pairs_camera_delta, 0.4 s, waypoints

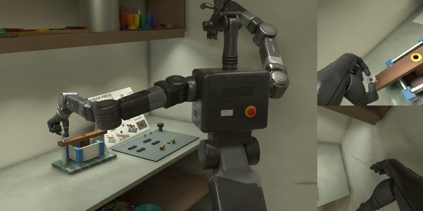R 305 -387 2019, 1 97 24, -18 -23 96, 96, tips 15 -12 123, 21 106 124, 4 106 125, -13 107 122, -28 104 102. L -449 148 1651, 1 97 24, 74 15 -65, 9, tips 18 -29 107, 18 -62 108, 6 -45 65, -10 -42 57, -22 -42 52. Base. Camera 1515, -1 -97 -24

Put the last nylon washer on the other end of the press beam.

R: position x=+0 y=+1 z=+0 rotation rx=-0.2 ry=+0.2 rz=-0.2 | L: position x=+0 y=+7 z=+4 rotation rx=+2.3 ry=+0.4 rz=-1.6 grip=-4 thumb thumb_x=+0 thumb_y=-2 thumb_z=-2 index index_x=+1 index_y=+5 index_z=-2 middle middle_x=+0 middle_y=+0 middle_z=+0 ring ring_x=+0 ring_y=+0 ring_z=+0 little little_x=+0 little_y=+0 little_z=+0 | base forward=+0 left=+0 turn_left=+0.0
